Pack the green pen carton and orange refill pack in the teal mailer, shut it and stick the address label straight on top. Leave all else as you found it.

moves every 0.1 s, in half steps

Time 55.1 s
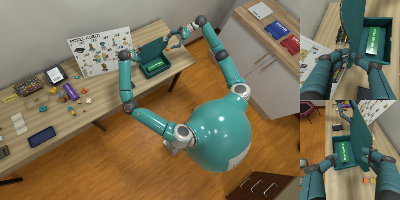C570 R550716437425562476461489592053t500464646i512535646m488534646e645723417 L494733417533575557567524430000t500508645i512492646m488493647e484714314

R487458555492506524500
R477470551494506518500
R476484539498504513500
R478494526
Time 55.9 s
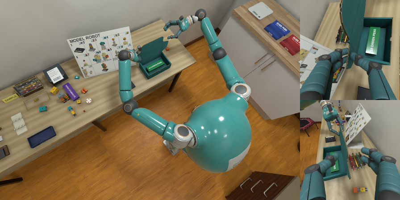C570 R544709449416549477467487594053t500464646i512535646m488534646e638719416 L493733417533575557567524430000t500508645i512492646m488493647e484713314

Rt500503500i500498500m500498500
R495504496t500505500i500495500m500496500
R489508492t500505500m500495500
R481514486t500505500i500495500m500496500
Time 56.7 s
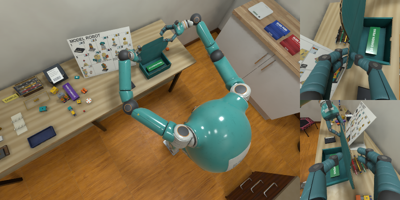C570 R536714444416549477467487594034t500475646i512525646m488526646e635723415 L493733417533575557567524430000t500508645i512492646m488493647e484713314

R478518486t500505500i500495500m500496500
R484514488t500505500i500495500m500496500
R487508490t500505500i500495500m500496500
R494504495t500505500i500495500m500496500
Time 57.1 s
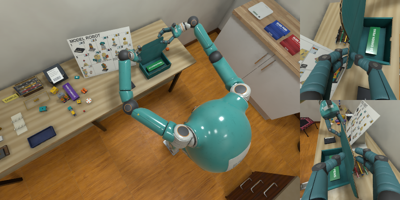C570 R533717442416549477467487594022t500481646i512519646m488522646e633725414 L493733417533575557567524430000t500508645i512492646m488493647e484713314

Rt500505500i500495500m500496500
R500500500t500505500i500495500m500496500
Rt500505500i500495500m500496500
Rt500505500i500495500m500496500
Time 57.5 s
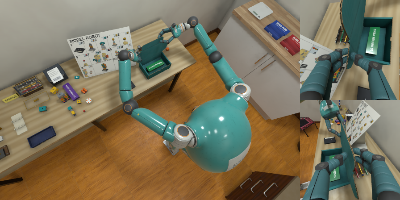C570 R533717441416549477467487594011t500487646i512513647m488517646e633725414 L493733417533575557567524430000t500508645i512492646m488493647e484713314

Rt500505500i500495500m500496500
Rt500505500i500495500m500496500
Rt500505500i500495500m500496500
Rt500504500i500498500m500496500
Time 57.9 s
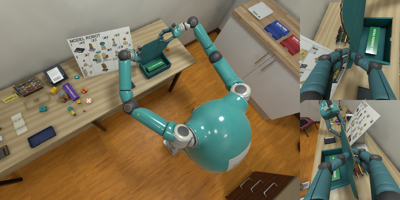C570 R533717441416549477467487594002t500492646i512510647m488513646e633725414 L493733417533575557567524430000t500508645i512492646m488493647e484714314

Rt500500499i500500499m500496501
R501500498505498504500t500500499i500500499m500496500
R502500497514498508500m500495500
R505502494522496514500m500499500e527520500
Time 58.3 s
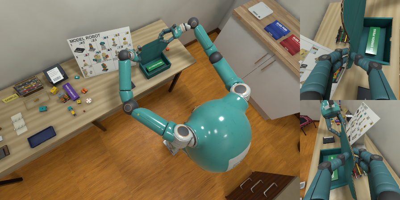C570 R533717441414547479467480592001t500491646i512511647m488509647e634727414 L493733417533575557567524430000t500508645i512492646m488493647e484713314

R506502492530494517500t500507497i500494498m500496498e531528498 Lm500511495
R507504490536494519500t500514493i500489495m500491495
R508506489541492523500t500519490i500484493m500486493
R508506489542490521500
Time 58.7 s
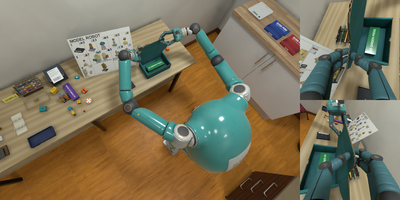C570 R534717439408538486467451581000t500494645i512511647m488506645e641734413 L494733417533575557567524430000t500508645i512493646m488493647e485713314

R508508489543490519500t500517491i500483492m500489495
R508510489544488518500i500482492
R508512489544488518500
R507516490545490516500
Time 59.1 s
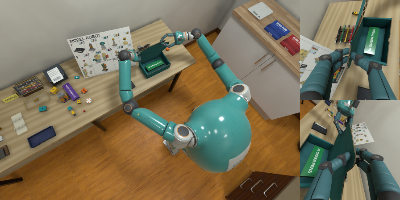C570 R536719436405528489471424557000t500494645i512513648m488505645e645741411 L494733417533575557567524430000t500508646i512493646m488493647e485714314

R506518492546492515500t500516491i500479490m500492496
R508520493545494513500
R506524495545494513500
R505526496546496512500
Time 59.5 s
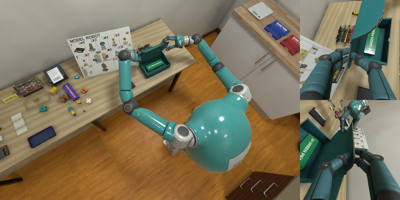C570 R537721434402520492479406527000t500494644i512512647m488506645e649748408 L494733417533575557567524430000t500508646i512493646m488493647e485714314

R505526496546498512500
R504526498544498511500
R503526500542500511500
R502522501534500508500
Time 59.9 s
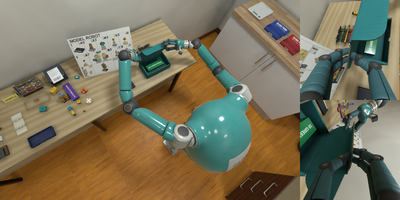C570 R538725433401512496488401496000t500494644i512511646m488507645e652755404 L494733417533575557567524430000t500508646i512493646m488493647e485714314

R502518501524500505500
R500512503513500502500i500482493m500490496
hold
hold
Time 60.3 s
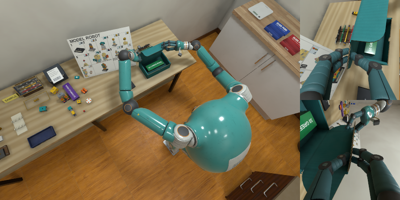C570 R538726433401510497491401487000t500494645i512511646m488506646e653757403 L494733417533575557567524430000t500508646i512493646m488493647e485714314

R499504504492502494500t500514493i500485494m500492497
R499502504484502491500t500506498i500493498m500497499
R499498504475502487500t500499500i500501500m500501500
R499494504466500482500t500498500i500502500m500502500
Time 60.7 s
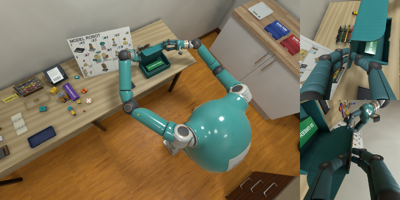C570 R538725433401516496484401501001t500492645i512512647m488509646e652755404 L494733417533575557567524430000t500508646i512493646m488493647e485714314

R498490506460500480500t500497499i500503499m500502499
R496490505458502479500t500496499i500503499m500503499
R499488504457502481500t500488501i500509500m500510500
R501486506458502483500t500489501i500510500m500511500
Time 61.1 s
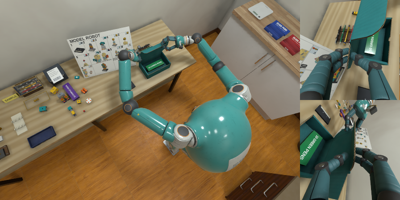C570 R538723434404528490470409530017t500484645i512521647m488516646e649747409 L494733417533575557567524430000t500508646i512493646m488493647e485713314

R507482508459504485500t500491501i500509500m500510500
R516478509462506487500m500504500
R532476511469506492500i500499500m500500501
R545476513476506495500i500495500
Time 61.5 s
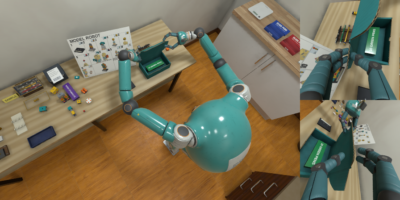C570 R543718436407533486465423553028t500478646i512526646m488522647e649741411 L493733417533575557567524430000t500508646i512493646m488493647e484713314

R550478517482508491500
R545482521484510488500
R534490525481514481500
R523502529479518475500
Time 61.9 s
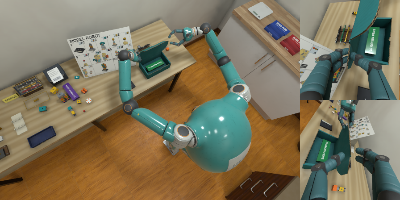C570 R551716441410542490463436567026t500478646i512522646m488521647e655736413 L493732417533575557567524430000t500508646i512493646m488493647e484713314

R512508531480520470500
R506514532479520467500
R499516532478520466500
R496520529478520466500
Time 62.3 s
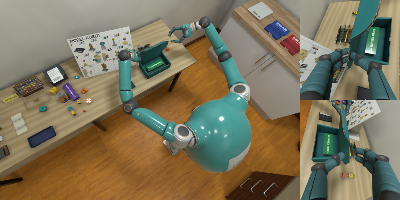C570 R553719449421561494461457581026t500478646i512521646m488521647e652726416 L493733417533575557567524430000t500508646i512493646m488493647e484713314

R489526524480520470500
R487530518483518472500
R481532509488512479500
R478534499492508487500
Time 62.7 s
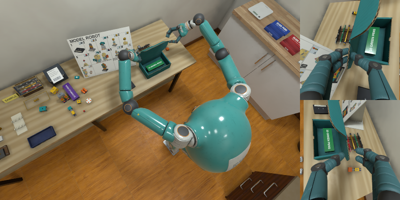C570 R550726452433574495464474590026t500478646i512521646m488521647e643719417 L493733417533575557567524430000t500508646i512493646m488493647e485713314

R478534493495504494500
R480532490
R484526491
R490516493
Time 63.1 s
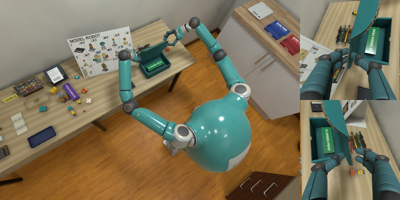C570 R546732450434575494465476590026t500478646i512521646m488521647e640722416 L493733417533575557567524430000t500508646i512493646m488493647e485713314

R494508495
hold
R500500500
hold
Rt500505500i500496501m500495500
Rm500494500
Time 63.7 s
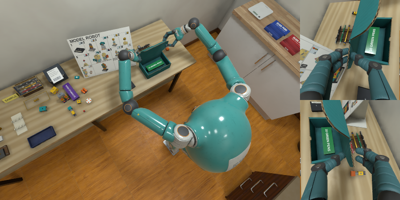C570 R545733449434575494465476590024t500479646i512521647m488520647e640723416 L493733417533575557567524430000t500508646i512493646m488493647e484713314

Rt500505500i500495500m500494500
Rt500505500i500494500m500494500
Rt500505500i500494500m500494500
Rt500505500i500494500m500494500
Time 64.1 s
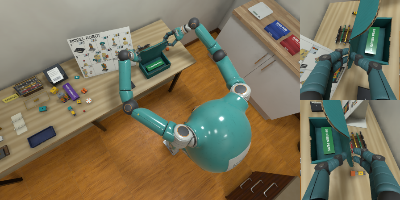C570 R545733449434575494465476590010t500486646i512514647m488513647e640723416 L493733417533575557567524430000t500508646i512493646m488493647e484713314

Rt500505500i500494500m500494500
Rt500505500i500494500m500494500
R500500500500502500500t500505500i500494499m500498499
R501500498497508498500t500502499i500498499m500497499 L501500498498494499500
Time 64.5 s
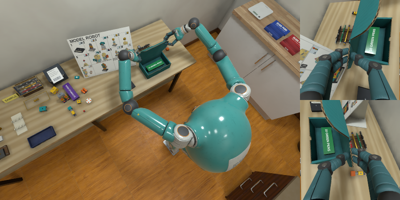C570 R545733449434575495465476591001t500491646i512508647m488508648e640723416 L493733417533575557567524430000t500508646i512493646m488493647e484713314

R501500496495516496500t500506497i500496498m500494497e509494502 L502498497495484496500
R503500492491524496500t500509494i500493496m500490495 L504498495492474494500
R504500491486532495500t500510495i500493496m500489495 L506498492490468490500i500505498
R506500489485538494500i500493497 L509502492488462489500
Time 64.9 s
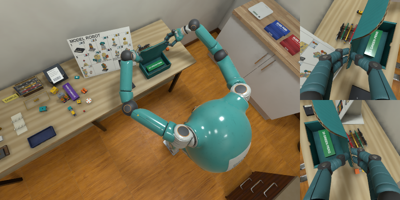C570 R546733448436577501481483597000t500492645i512507646m488508647e642722416 L494732416526577558579517441000t500508646i512493646m488492647e483713312

R505498486484542495500t500510496 L509500492490460487500
R505498484482542497500i500495498 L513498490491458486500
R503500482483542500500m500488495 L516498489492458484500m500514494
R500500480483542502500 L517500490495458484500
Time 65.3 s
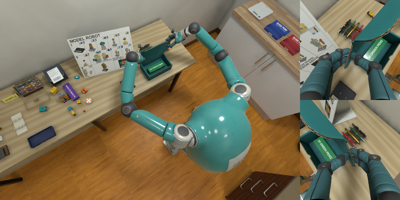C570 R547733445440579511511495599000t500492645i512506646m488510647e644723416 L496732414516579559594505467000t500508645i512494646m488491648e482712310

R499500477482542504500 L520500490498458483500
R501502476483542510500 L523502489501458481500e492500484
R500502473485540514500 L524502488505458479500
R501504471485540516500 L524504488508460479500
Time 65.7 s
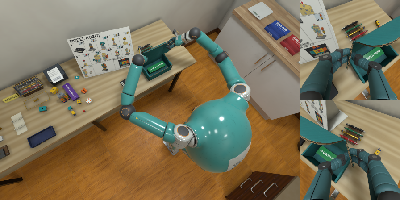C570 R548733441441578521541507591000t500492645i512506646m488509647e645726416 L500733411507577563600492498000t500508645i512494646m488491647e480713306

R501506471486540519500 L524504488513460480500
R500506473489538522500 L524506488514462481500
R499506474489536524500 L524506488517466480500
R501508476493530527500e520538490 L523508489522472484500
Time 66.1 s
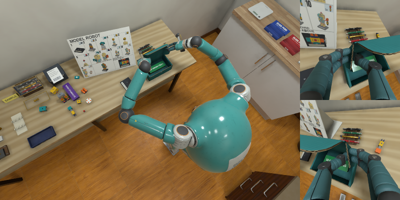C570 R548734436437570532563523574000t500491646i512506646m488509647e648734414 L504734409499570571594477524000t500509646i512494646m488492647e479717302

R503512475500522527500t500511495i500497499 L521512485525478486500i500503499m500513495
R509516474507508528500 L520516480528492493500
R515520474515496526500 L517522478530504503500e490538443
R519526474522486524500 L516526475533514509500
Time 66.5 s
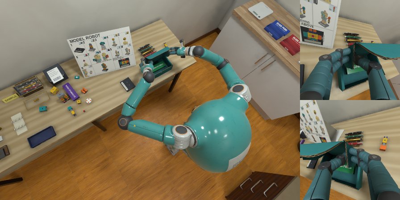C570 R550736431427555541563532570000t500491646i512506646m488509647e657743410 L508736405495555584591468526000t500509646i512494646m488492647e477725293

R519530474528478523500 L516532472532522514500
R519532477530476520500 L513534475530524517500t500487494i500501500
R517532480528478516500 L511534478527522517500
R512528484520482513500 L510530483520518513500
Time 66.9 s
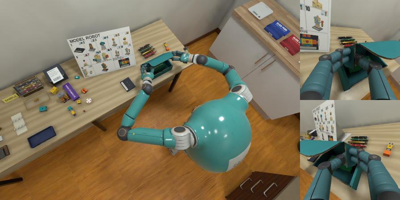C570 R554742426414535538547524585001t500490646i512506646m488509647e672753403 L511741399503534594597477505001t500510647i512494646m488491647e477733278

R507520490516488509500e537510480 L508524489514514508500
R504512495 L505516494506508505500
R501508498502496501500t500514493i500497500 L502512497502504501500
hold
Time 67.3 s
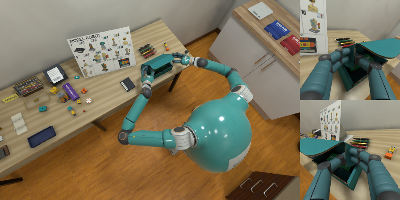C570 R555744424411528536542519589002t500489647i512507646m488508647e677755400 L512743398507528596598482499002t500511647i512493646m488491647e477736274

hold
Rt500511495i500498500m500492497
R500502500t500504499i500499500m500497499 Lt500487494i500500501m500511495
R501502498498496499500t500499500i500501500m500501500 Lt500488495m500511496
Rt500498500i500502500m500502500 Lt500489495m500510496
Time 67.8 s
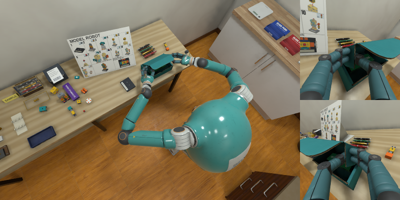C570 R556744424411528535541519589004t500487647i512507646m488509647e678754400 L512743398507528596598482499002t500511647i512492647m488491647e477736274

R501500498501496498500t500497499i500504500m500504500 Lt500490495
R501500498t500497499i500505500m500505500 Lm500509497
R504498498501498498500t500490498i500513500m500512499
R506496495498496499500t500481498i500520501m500518500 Lt500491496
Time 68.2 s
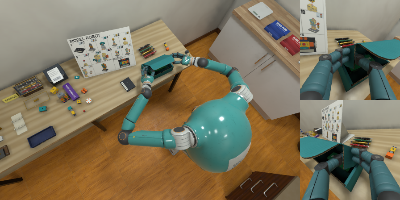C570 R556744423411529534540518590015t500482646i512513646m488515647e679753400 L512744398507528596598481498002t500511647i512492647m488491647e477736274

R511492488498492499500t500481499i500519501m500517500
R518488486497488500500t500490500i500512500 Lm500508497
R533484489496486499500t500498500
R542480497496484499500
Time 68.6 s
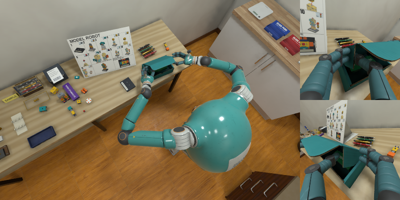C570 R560742421408530526533520592048t500465645i512531647m488531647e685746401 L512744398508528596598481498002t500511646i512492647m488491647e477736274

R546474509498484496500
R542468521502482491500t500501500
R528462526506478485500
R514458525511476481500
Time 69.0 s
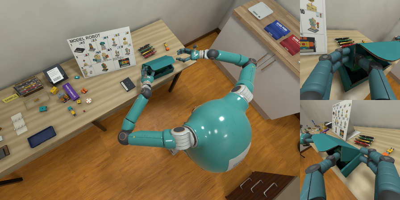C570 R569736424408536514521517596048t500467645i512532646m488532647e696724404 L512744398508528596598481498002t500510646i512492647m488491647e477736274

R501454523515470476500
R492452517515466474500
R483452510516464472500
R476458502516464472500
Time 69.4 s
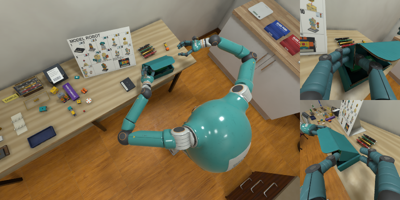C570 R568726427415552498499504600048t500467645i512532646m488532647e687716410 L512744398508528596598481498002t500510646i512492647m488491647e477736274

R460468490516464472500
R444478478517464470500
R427488464517464470500
R415496454516466472500
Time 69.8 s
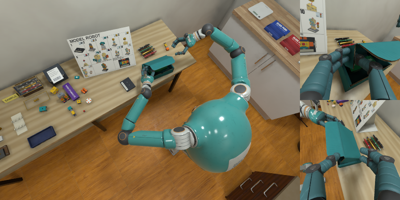C570 R557721423431570483472495596048t500467645i512532646m488532647e663712417 L512744398508528596598481498002t500510646i512492647m488491647e477736274

R408504447516470475500
R406508445514474478500
R414514448509480484500
R420518450507486490500
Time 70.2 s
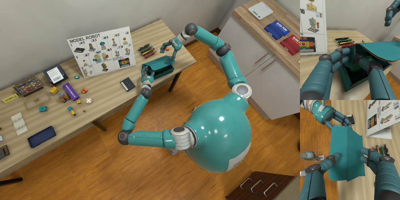C570 R538723411447582478452492587048t500467645i512532646m488532647e636707417 L512744398508528596598481498002t500511646i512492647m488491647e477736274

R431522459505492494500
R447524468502496497500 Lm500507498
R467522481501498498500
R484518491
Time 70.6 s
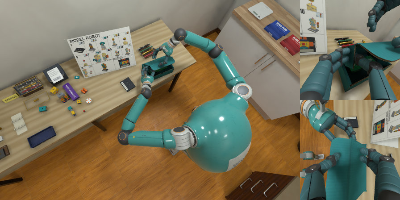C570 R526727404452585478447492585048t500467645i512532646m488532647e624707413 L512744398508528596598481498002t500510646i512492647m488491647e477736274

R492510497
Re502496501
hold
hold
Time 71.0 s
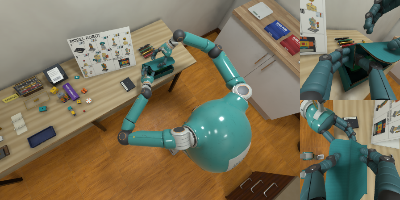C570 R525729403451585478447492585047t500467645i512532646m488532647e623707413 L512744397508528596598481498002t500510646i512492647m488491647e477736274

R501500498500504500500 L496502502498502499500t500494498m500506498
R504500495500508500500 L497502500498504499500t500498499m500502499
R505500494500510500500 L500500500497508500500t500501500i500499500m500499500
R506502492500512500500 L501500498496510499500t500502500i500497500m500498500
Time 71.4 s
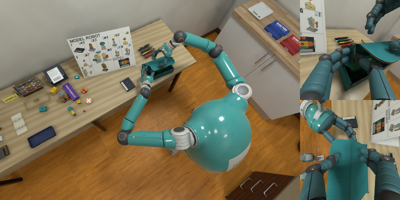C570 R526729402450585480452492587047t500467645i512532646m488532647e625707414 L512744397511529595598481495003t500512647i512492647m488490648e476734273

R503500492500512500500 L501498498496510499500t500503500i500496500m500497500
R502500494500510500500 L502496497496512499500t500504500i500495500m500496500
L505494494496514499500t500509499i500490500m500489499
Rt500499500 L504490488496514499500e489438492
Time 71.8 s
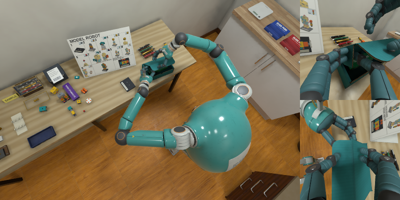C570 R527728401449585484458492590047t500468645i512532646m488532647e626707414 L513743397519532593597480487014t500517647i512486647m488485647e474726273

L503486480495516496500t500505499m500494499e489424484
L500484473495518494500m500499500e493416480
L495486474496516495500
Rt500499501 L487488480497508498500
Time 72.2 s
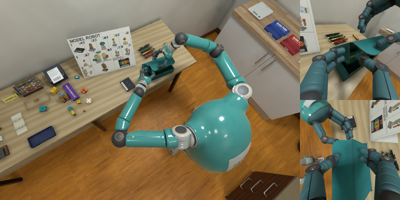C570 R527728401449585484458492590047t500467645i512532646m488532647e626707414 L513740391531534589594476477025t500522646i512480647m488479647e473709269

L482492484497504498500
L484492485497506498500t500499500
Rt500499500 L472490491494504498500
L456488502488502496500
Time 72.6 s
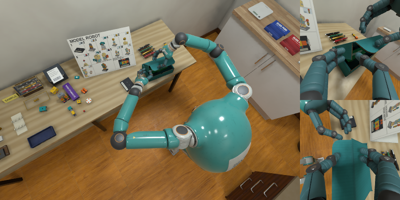C570 R527728401449585484458492590047t500467646i512532646m488532647e626707414 L508738389533536587593474475024t500521646i512480647m488480647e473703266

L446490519478502493500
Rt500499500 L446494542468502493500
L450500560462500494500
L458508571459498495500
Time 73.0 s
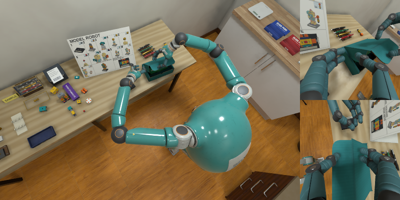C570 R527728401449585484458492590048t500466646i512532646m488532647e626707414 L497737397536552577592465480024t500521646i512480647m488480647e473706277

L471520576458498493500
L487536578458498493500
L506550576459498495500
L520560574462498497500
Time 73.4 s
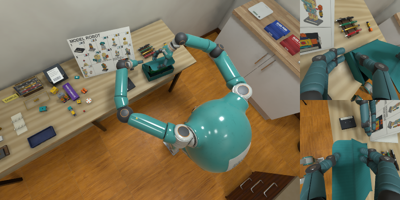C570 R527728401449585484458492590048t500466646i512532646m488532647e626707414 L494744413540571558589456493024t500521646i512480647m488480647e480707305

L531560565470498497500e563504616
L539556554477498498500
L542546544484498498500
Rt500500499 L543540532490498500500
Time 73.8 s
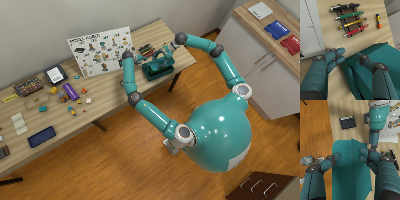C570 R527729401449585484458492590048t500466646i512532646m488532647e626707414 L502757425542580543588453502024t500521646i512480647m488480647e493709326

L538532523494498501500
Rt500501500 L530524517
L519514511500500500500
hold
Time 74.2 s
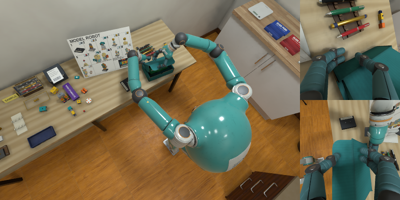C570 R527728401449585484458492590047t500467645i512532646m488532647e626707414 L509762428541581541588454503024t500521646i512480647m488480647e498712331

hold
R500502500
hold
hold
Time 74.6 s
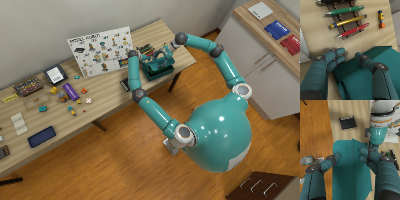C570 R527729401449585484458492590047t500467645i512532646m488532647e626707414 L509762429541581542588453503024t500521646i512480647m488480647e498712331

R502506497504500501500 L502500497
R503512492509500504500 L502502494
R503518490512500507500t500499500 L502502491
R504522488515500506500 L503502490
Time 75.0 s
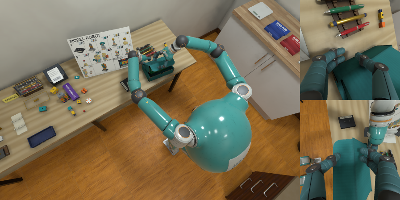C570 R527731400447584489458485590046t500468645i512532646m488532647e628708415 L510762427541581541588453503024t500521646i512480647m488480647e496712329

R504528488517500508500 L502502491
R504532491518500509500 L502502494
R502534494517500508500
R501532498515500506500
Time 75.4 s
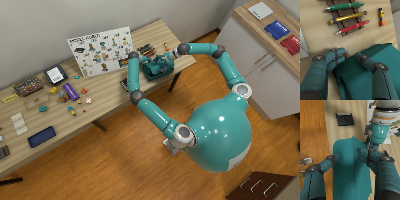C570 R528737398442581499459472587048t500466645i512532646m488532647e631711416 L510762426541581542588453503023t500521646i512480647m488480647e495712328

R498534503514500505500 Lt500501500
R497532508511500506500
R495530514508500503500
R494526518
